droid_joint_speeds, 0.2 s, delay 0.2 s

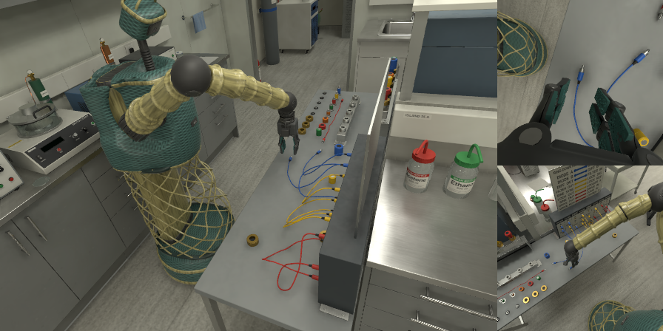R joints 127 23 46 111 -62 -53 -21, 671 -32 89, 1 4 -100, 100 -6 1, 47. Torso joints 614. Camera 915 -1163 875, -30 74 -60, 95 28 -12

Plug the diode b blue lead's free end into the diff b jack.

[-0.08, -0.04, -0.07, 0.02, -0.09, 0.12, -0.01, 0.78, 0.000]
